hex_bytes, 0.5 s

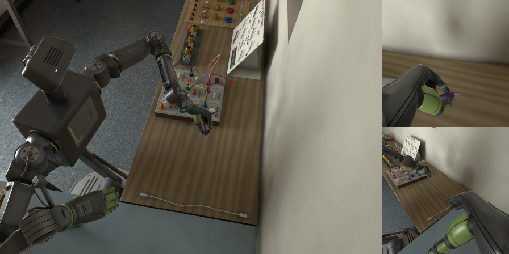R -270 869 362, -17 87 47, 94 -1 35, 96, tips 15 -12 123, 21 106 124, 4 106 125, -13 107 122, -28 104 102. L 93 1128 794, 20 82 -53, -94 1 -34, 2, tips 15 -35 124, 16 -58 125, 7 -45 65, -10 -43 57, -22 -41 52. Base. Camera 1247, 2 81 59, 100 -2 0

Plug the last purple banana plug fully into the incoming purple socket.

80080080080080080000080080080080080080080080080080080080080080080081A82538A648568B6DFFF800800800800800800800800800800800800800800800800800800
